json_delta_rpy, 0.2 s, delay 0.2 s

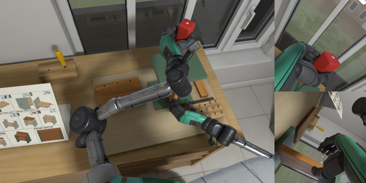R 464 23 144, 93 31 -20, -32 95 -1, 45, tips 15 17 125, 21 77 126, 4 76 125, -12 77 122, -28 79 109. L 579 67 426, 81 -54 -23, -56 -82 -4, 35, tips 20 -20 125, 22 -71 125, 5 -70 125, -12 -70 122, -26 -65 109. Base. Camera 77 178 880, 50 4 -87, 10 -100 1

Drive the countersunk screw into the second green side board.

{"left": {"position": {"x": 0.7, "y": 0.4, "z": -0.9}, "grip": 0.21}}
